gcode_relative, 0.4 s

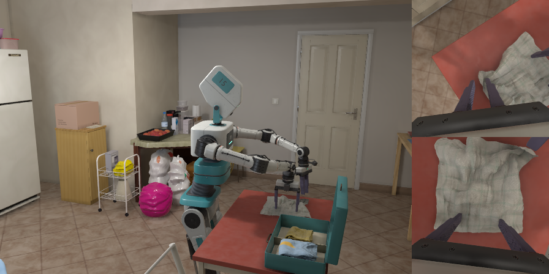R 492 -3 38, 0 2 -100, 100 -8 0, 110. L 594 193 79, 9 -6 -99, -48 -88 1, 32. Base. Camera 553 -2091 895, -25 95 -21, 97 26 0

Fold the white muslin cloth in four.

T1 G91 G1 X-1.6 Y0.4 Z-4.2 A-0.8 B0.0 C-0.4 S109.7
T2 G91 G1 X2.0 Y-3.4 Z-3.3 A0.2 B0.3 C1.8 S32.1
